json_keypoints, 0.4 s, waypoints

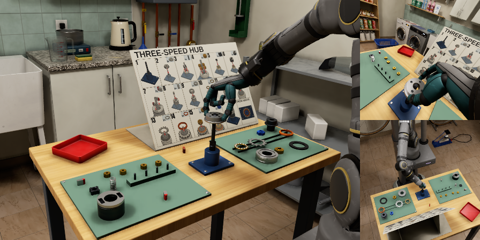R 486 -63 138, -11 40 -91, 97 26 0, 27, tips 12 12 104, 12 65 105, 5 38 53. Base. Camera -116 465 422, 77 -54 -36, -56 -83 3
{"arm": {"points": [499.6, -110.9, 246.5, 463.5, -68.6, 137.6, 509.0, -56.5, 137.4], "thumb": [12.3, 11.8, 104.3], "index": [12.3, 64.9, 105.3], "middle": [5.0, 38.0, 53.1]}, "base": [0.0, 0.0, 0.000]}

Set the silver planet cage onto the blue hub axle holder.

{"arm": {"points": [499.4, -110.2, 193.4, 470.9, -66.1, 84.4, 501.4, -58.0, 84.2], "thumb": [12.9, 25.5, 102.3], "index": [13.9, 50.6, 103.0], "middle": [5.0, 38.1, 53.1]}, "base": [0.1, 0.1, 0.000]}
